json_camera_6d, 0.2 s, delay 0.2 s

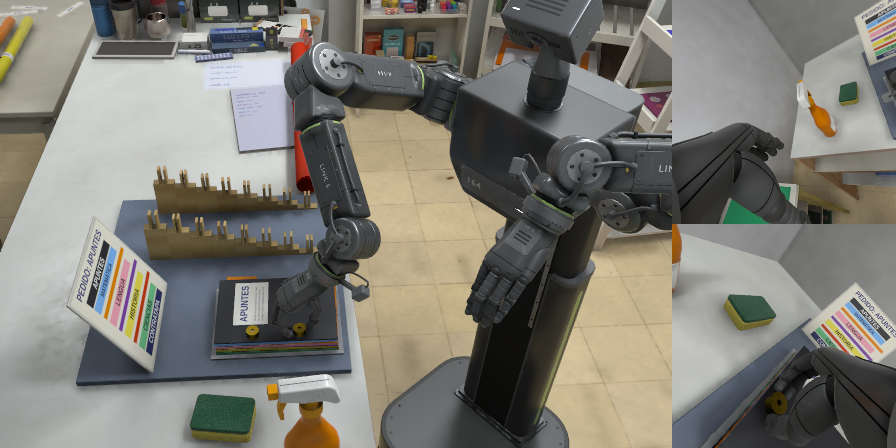R -64 179 1206, 0 75 66, -97 16 -19, 23, tips 11 21 104, 19 57 105, 5 56 104, -8 36 47, -18 35 43. L 217 93 939, -1 75 66, 75 -43 50, 81, tips 13 10 103, 18 -89 104, 3 -90 105, -11 -90 102, -24 -88 86. Base. Camera 990, 1 -75 -66
{"right": {"position": [-0.064, 0.179, 1.206], "rotation": [0.244, 0.644, -0.725, -0.970, 0.159, -0.185], "gripper": 0.023, "thumb": [0.011, 0.021, 0.104], "index": [0.019, 0.057, 0.105], "middle": [0.005, 0.056, 0.104], "ring": [-0.008, 0.036, 0.047], "little": [-0.018, 0.035, 0.043]}, "left": {"position": [0.217, 0.093, 0.939], "rotation": [-0.658, -0.502, 0.561, 0.753, -0.426, 0.501], "gripper": 0.081, "thumb": [0.013, 0.010, 0.103], "index": [0.018, -0.089, 0.104], "middle": [0.003, -0.090, 0.105], "ring": [-0.011, -0.090, 0.102], "little": [-0.024, -0.088, 0.086]}, "base": [0.000, 0.000, 0.000]}

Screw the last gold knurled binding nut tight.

{"right": {"position": [-0.064, 0.177, 1.206], "rotation": [0.959, 0.194, -0.209, -0.285, 0.635, -0.718], "gripper": 0.026, "thumb": [0.012, 0.020, 0.105], "index": [0.019, 0.058, 0.106], "middle": [0.005, 0.058, 0.105], "ring": [-0.008, 0.034, 0.052], "little": [-0.018, 0.034, 0.046]}, "left": {"position": [0.216, 0.092, 0.940], "rotation": [-0.658, -0.501, 0.562, 0.753, -0.427, 0.501], "gripper": 0.081, "thumb": [0.013, 0.010, 0.103], "index": [0.018, -0.089, 0.104], "middle": [0.003, -0.090, 0.105], "ring": [-0.011, -0.090, 0.102], "little": [-0.024, -0.088, 0.086]}, "base": [0.000, 0.000, 0.000]}
